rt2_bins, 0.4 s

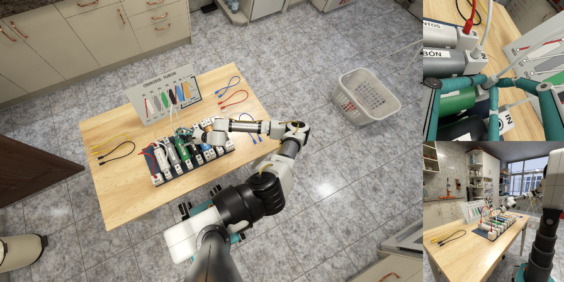R 530 -42 85, 63 60 -50, 74 -67 12, 10, tips 0 -18 199, 6 7 198, -6 4 197. Base. Camera 44 -32 1122, 32 -16 -93, -44 -90 0

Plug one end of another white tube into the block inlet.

0 128 128 128 128 128 128 231 128 126 128 130 129 128 126 129 128 128 128 128
